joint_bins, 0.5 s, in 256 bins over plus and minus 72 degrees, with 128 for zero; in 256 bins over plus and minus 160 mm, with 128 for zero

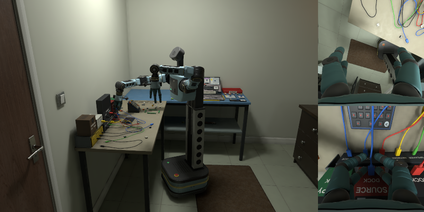R joints 84 16 -80 57 71 -89 -24, 635 -134 924, 16 -8 -98, 43 90 0, 15, tips 19 -17 131, 19 15 130, -19 17 131, -19 -17 131. L joints -6 122 22 103 124 -95 112, 413 361 1131, 0 0 -100, -1 -100 0, 112, tips 19 66 131, 19 -66 131, -19 -66 131, -19 66 131. Torso joints 669. Base. Camera 865 1883 1600, -29 -91 -31, -95 30 -1

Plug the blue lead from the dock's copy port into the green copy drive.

131 129 129 137 130 121 143 57 128 128 127 128 128 128 128 131 128 128 126 128 128 128 128 128 128 128 128 255 128 128 128 128 128 128 128 128 128 128 128 128 128 128 128 128
